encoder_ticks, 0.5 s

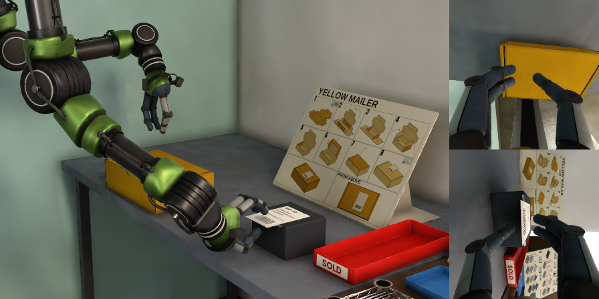R joints 65 0 65 45 -64 -100, 422 -470 879, 95 25 -17, 17 5 98, 29, tips 0 -24 145, 12 23 146, -12 23 147. L joints -10 11 86 39 -90 101, 527 69 963, 0 0 -100, -4 -100 0, 28, tips 0 23 146, 12 -22 146, -12 -22 147. Torso joints 801. Base. Camera -445 -1479 1398, 59 76 -27, 79 -61 0
2789,2046,2787,2556,1317,913,29,0,-24,145,12,23,146,-12,23,147,1931,2176,3023,2496,1024,3194,28,0,23,146,12,-22,146,-12,-22,147,801,0,0,2048

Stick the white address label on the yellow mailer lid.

2769,2046,2785,2559,1334,931,21,0,-19,145,12,19,146,-12,19,146,1931,2176,3024,2496,1024,3194,28,0,23,146,12,-22,146,-12,-22,147,801,0,0,2048
